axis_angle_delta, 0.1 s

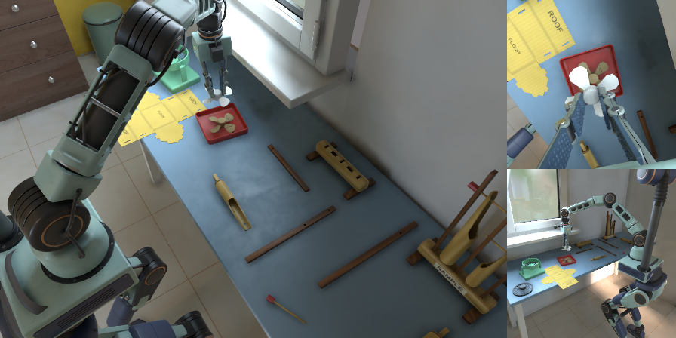R 569 260 881, 1 -1 -100, 96 -28 1, 25. Base. Camera 83 -527 1632, 39 49 -78, 78 -62 0

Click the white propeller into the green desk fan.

position: 0.1 5.3 -0.1; rotation: 0.78 -0.62 0.02 0.5; gripper: 0.0
base: 0.0 0.0 0.0
